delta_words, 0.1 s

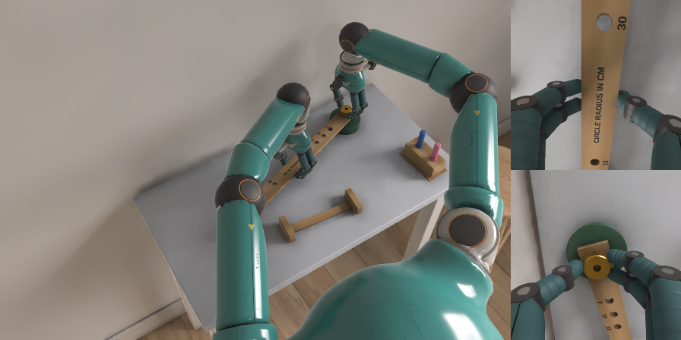R 191 1075 1000, 0 100 0, 59 0 -81, 25, tips 0 -22 146, 12 20 147, -12 20 147. L 45 1098 825, 1 100 -4, -75 4 66, 32, tips 0 29 145, 12 -21 146, -12 -21 146. Base. Camera 1138, -4 80 60, 100 5 0

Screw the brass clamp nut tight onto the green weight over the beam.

R away 1 cw 14 close 6t500506498i500496499m500495499 L right 0 tipaway 0 close 15t500482495i500516494m500515495 B500500500
